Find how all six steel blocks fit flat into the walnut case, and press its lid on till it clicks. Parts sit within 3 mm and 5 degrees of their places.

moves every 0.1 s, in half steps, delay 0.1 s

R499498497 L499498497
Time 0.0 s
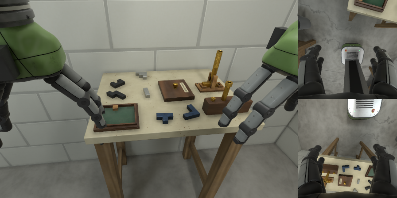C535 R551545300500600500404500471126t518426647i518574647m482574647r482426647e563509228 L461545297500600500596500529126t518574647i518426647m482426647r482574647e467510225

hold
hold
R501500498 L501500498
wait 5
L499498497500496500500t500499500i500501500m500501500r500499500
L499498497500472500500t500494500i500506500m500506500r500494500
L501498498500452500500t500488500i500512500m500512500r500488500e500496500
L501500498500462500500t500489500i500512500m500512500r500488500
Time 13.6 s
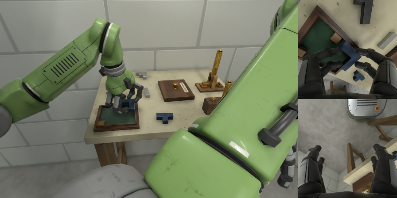C535 R549570302500600500424500565126t518426647i518574647m482574647r482426647e496534253 L481588364514598516562479575030t519527631i518481631m482480631r482526631e414553311

L498498499
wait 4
L498496496
hold
hold
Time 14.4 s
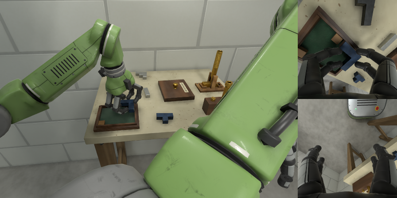C535 R549570302500600500424500565126t518426647i518574647m482574647r482426647e496534253 L481588364513598516562479576030t519527631i518481631m482480631r482526631e414553311

hold
L498502496
L498504496m500512494r500489496
L498504496
L499502497
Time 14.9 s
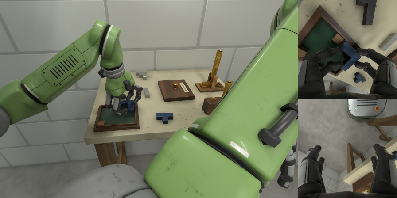C535 R549570302500600500424500565126t518426647i518574647m482574647r482426647e496534253 L480589363513598516562479576030t519527631i518481631m482480631r482526631e413553311

L499504497
L498506499
L498508499
L498508499500498500500
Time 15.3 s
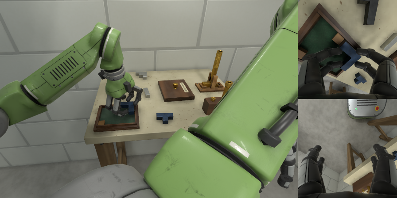C535 R549570302500600500424500565126t518426647i518574647m482574647r482426647e496534253 L480590363513598516562479576030t519527631i518481631m482480631r482526631e413554311

L498506499
L498504499
hold
hold
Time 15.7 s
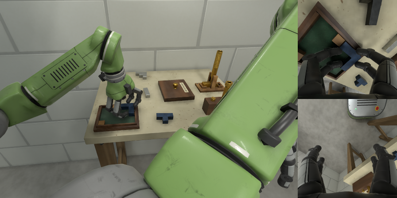C535 R549570302500600500424500565126t518426647i518574647m482574647r482426647e496534253 L480592363513598516561479576030t519527631i518481631m482480631r482526631e413554310

L498498499
hold
Lt500493496i500509495m500509495r500491497
L498498499t500498499i500503499m500503499r500497499
L498498499499498497500t500501500i500499500m500499500r500501500
Lt500502500
L498496499500500500500t500503500i500497500m500498500r500503500
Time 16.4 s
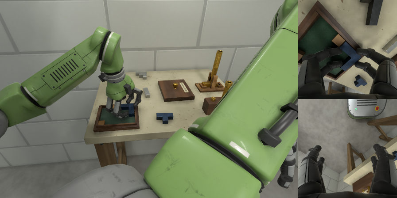C535 R549570302500600500424500565126t518426647i518574647m482574647r482426647e496534253 L480593363514598516561479577031t519527631i518480631m482480631r482527631e412554310

L498488499t500504500i500494500m500494500r500504500
L495478504500498500500t500502500i500492500m500492500
L488466516495488504500t500500499r500501500
L480460532488478509500t500498500r500499500
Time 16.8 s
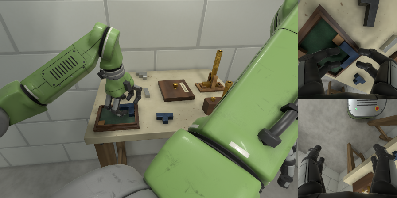C535 R549570302500600500424500565126t518426647i518574647m482574647r482426647e496534253 L480589364513598516560480578041t519530631i518474631m482474631r482530631e413554311

L469470554484468511500
L461484570482458510500
L458492575483452508500
L456496574484452507500
